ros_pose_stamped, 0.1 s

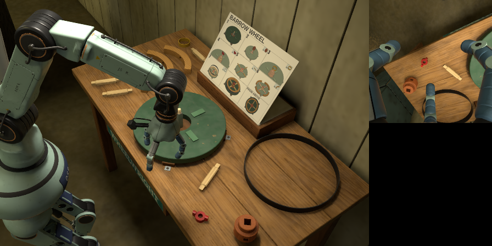R 413 -207 312, -19 -5 -98, 54 82 -15, 102, tips 0 -59 147, 51 29 147, -51 29 147. Base. Camera 352 -929 1207, 13 68 -73, 98 -19 0
pose: {position: {x: 0.4131, y: -0.2074, z: 0.3123}, orientation: {x: -0.291, y: -0.952, z: 0.054, w: 0.083}}
gripper: {position: 0.1016}
thumb: {thumb_x: 0.0000, thumb_y: -0.0587, thumb_z: 0.1468}
index: {index_x: 0.0512, index_y: 0.0293, index_z: 0.1467}
middle: {middle_x: -0.0510, middle_y: 0.0293, middle_z: 0.1468}
base: {forward: 0.0000, left: 0.0000, turn_left: 0.000}

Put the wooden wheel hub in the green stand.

pose: {position: {x: 0.4161, y: -0.2199, z: 0.3102}, orientation: {x: -0.329, y: -0.941, z: 0.043, w: 0.068}}
gripper: {position: 0.1022}
thumb: {thumb_x: 0.0000, thumb_y: -0.0591, thumb_z: 0.1471}
index: {index_x: 0.0515, index_y: 0.0295, index_z: 0.1467}
middle: {middle_x: -0.0515, middle_y: 0.0295, middle_z: 0.1467}
